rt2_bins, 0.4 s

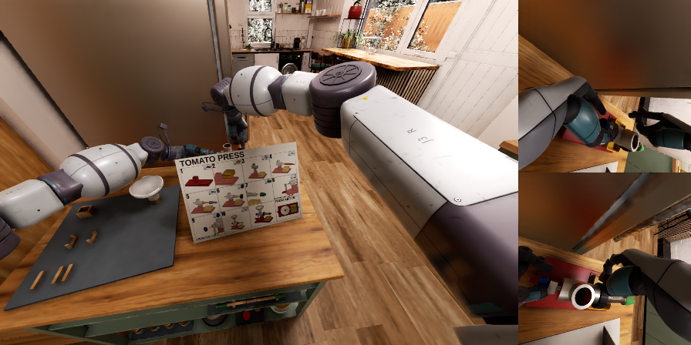R 904 -44 149, -48 -4 -88, 80 -44 -42, 0, tips 44 96 117, 41 136 150, 8 50 80. L 919 90 125, -9 -99 -13, -72 -2 69, 21, tips 22 -28 153, 23 -85 154, 9 -54 92. Base. Head -10 41. Camera 213 -14 594, 75 -13 -65, -17 -99 0

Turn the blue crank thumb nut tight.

0 128 128 128 128 128 128 255 128 128 128 128 128 128 128 128 128 113 130 116 128 128 128 214 127 127 128 128 127 128 128 128 128 128 128 128 128 128
